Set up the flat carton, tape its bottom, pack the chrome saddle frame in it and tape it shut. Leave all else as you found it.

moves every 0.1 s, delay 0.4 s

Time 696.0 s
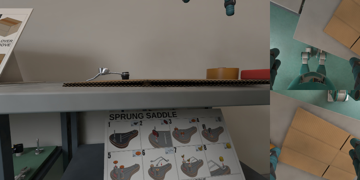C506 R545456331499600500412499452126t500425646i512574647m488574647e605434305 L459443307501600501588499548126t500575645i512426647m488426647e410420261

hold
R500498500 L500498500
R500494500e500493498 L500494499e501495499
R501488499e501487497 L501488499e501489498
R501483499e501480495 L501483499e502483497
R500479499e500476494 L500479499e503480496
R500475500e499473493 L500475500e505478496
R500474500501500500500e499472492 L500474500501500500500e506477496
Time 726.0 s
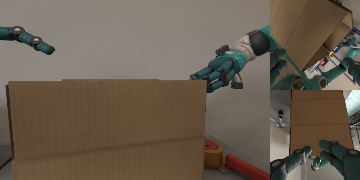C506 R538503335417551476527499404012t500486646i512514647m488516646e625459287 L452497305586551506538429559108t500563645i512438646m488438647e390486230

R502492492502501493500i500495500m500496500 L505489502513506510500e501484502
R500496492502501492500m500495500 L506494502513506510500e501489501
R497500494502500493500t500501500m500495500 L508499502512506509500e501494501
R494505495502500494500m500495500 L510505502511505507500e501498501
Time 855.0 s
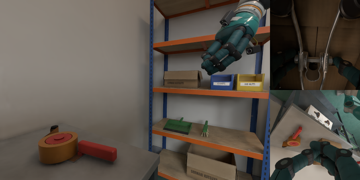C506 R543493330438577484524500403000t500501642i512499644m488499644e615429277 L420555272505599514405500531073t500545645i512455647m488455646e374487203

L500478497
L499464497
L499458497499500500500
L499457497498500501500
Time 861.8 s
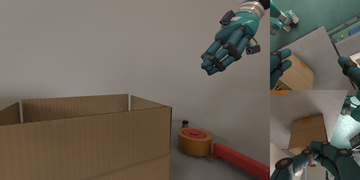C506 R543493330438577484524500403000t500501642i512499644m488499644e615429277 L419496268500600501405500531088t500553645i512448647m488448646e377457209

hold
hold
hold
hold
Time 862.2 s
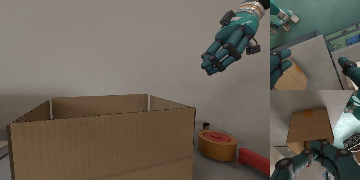C506 R543493330438577484524500403000t500501642i512499644m488499644e615429277 L419496268500600501405500531088t500553645i512448647m488448646e377457209

hold
hold
hold
hold
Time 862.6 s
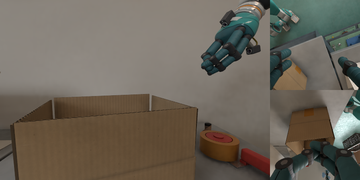C506 R543493330438577484524500403000t500501642i512499644m488499644e615429277 L419496268500600501405500531088t500553645i512448647m488448646e377457209

R500501501 L504500504503507500500t500502500i500499500m500499500
R499502502 L507499507506514500500t500510500i500490500m500490500
R499502502500499501500 L508499508507517500500
R499502502 L508499508507517500500
R499502502 L509498509508517500500
R499502502500499500500 L509498509508517500500
R499502502500499501500 L508499509507516500500
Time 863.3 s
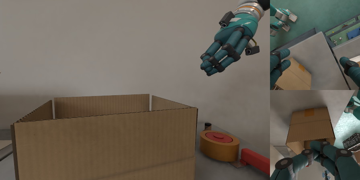C506 R543493331437576484524500403000t500501642i512499644m488499644e615429278 L421496271500600507410497543099t500558645i512443647m488443647e377458210

R499502502 L508499509507516500500
R499501502 L508499508507517500500
R499501502499499501500 L508499508507517500500
R498502502 L508499509507517499500
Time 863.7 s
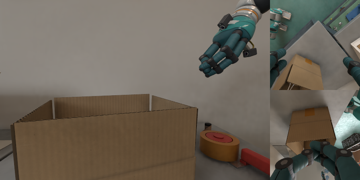C506 R542494332437576483526500403000t500501642i512499644m488499644e616431279 L425495274502599516422492562107t500562645i512438647m488438647e377459210

L508499509507517499500
R499502502500499500500 L508499509508516500500
R499502502 L508499508508517500500
R499502502500499501500 L508499509507517500500
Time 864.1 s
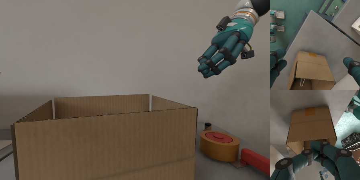C506 R542495333436575482527500404000t500501642i512499644m488499644e616432281 L429495279508596526442483580108t500563645i512438647m488438647e376461210

R499502502 L508499509507517500500
R499502502 L508499509507516500500
R499502501 L508499509507516500500
R499502502500499501500 L508499509507517500500
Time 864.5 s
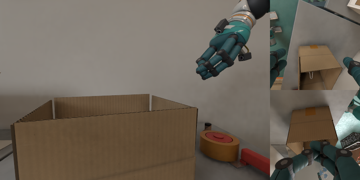C506 R541496333436575481528500404000t500501642i512499644m488499644e617434283 L432494282515593533461474588108t500563645i512438647m488438647e376464210

R498503503 L508499509508517499500e500505500
R498504503 L508499509507517499500
R498504503500499501500 L508499509507517500500
R497504503 L508499509508516500500
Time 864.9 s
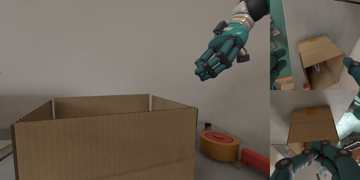C506 R541497334436574481528500404000t500501642i512499644m488499644e617436284 L436493287525589539487464592108t500563645i512438647m488438647e376467211

R497504503 L507499509508516500500
R498504502 L508498509507517500500
R498504502500499501500 L508499510507517500500
R498504502 L508499510507517500500
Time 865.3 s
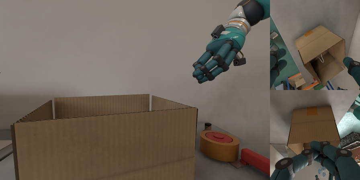C506 R540498335435573480530500405000t500501642i512499644m488499644e618439286 L440493291535584541510454588108t500563645i512438647m488438647e376470212

R498505501 L508499510507517500500
R497505501 L508499509507517499500
R497505501499499501500 L508499509508517499500
R497505501 L509499511508517500500
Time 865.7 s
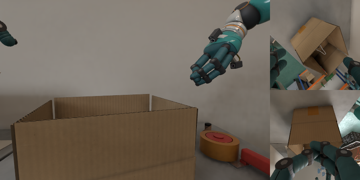C506 R539500336434572479531500405000t500501642i512499644m488499644e619442288 L443492295545580540531444577108t500563645i512438647m488438647e377474215

R498505501 L510499512507516500500
R497505501500499500500 L511500512507516500500
R497505500 L511502511507517500500
R497506500500499501500 L511506511507517500500
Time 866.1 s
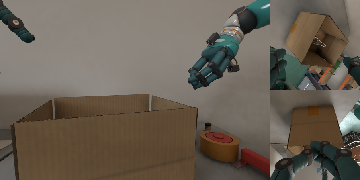C506 R538502337434572478532500405000t500501642i512499644m488499644e619446290 L447492299555576536549436560108t500563645i512438647m488438647e378479220

R497506499 L510508510507516500500
R497506499 L509512507506512500500
R496508499 L510516505504507500500
R490522497 L514527506
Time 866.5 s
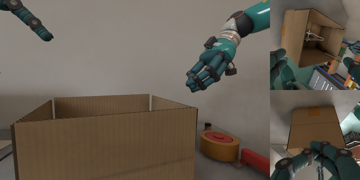C506 R536504337434571477533500406000t500501642i512499644m488499644e620451292 L452492304563572529562431539108t500563645i512438647m488438647e382483228

R484533494 L517535507
R488525495 L512525504
R495508499 L504508501
hold
